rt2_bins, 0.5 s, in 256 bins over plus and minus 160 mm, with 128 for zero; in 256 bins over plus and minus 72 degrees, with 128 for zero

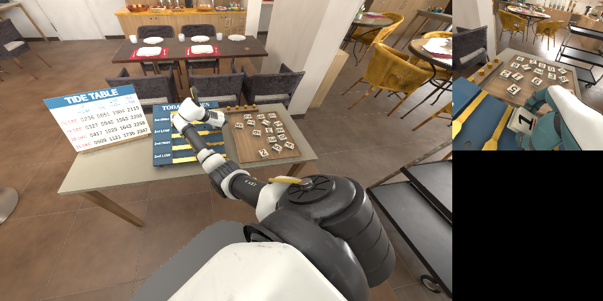R 566 -416 132, 38 -23 -90, -52 -85 0, 34, tips 15 22 124, 24 71 125, 6 72 125, -10 42 56, -22 42 51. Base. Head -40 50. Camera 65 -53 674, 47 -41 -78, -64 -77 2

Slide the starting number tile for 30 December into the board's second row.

0 132 126 113 128 127 128 203 128 128 128 128 128 128 128 128 128 128 128 128 128 128 128 128 128 128 128 128
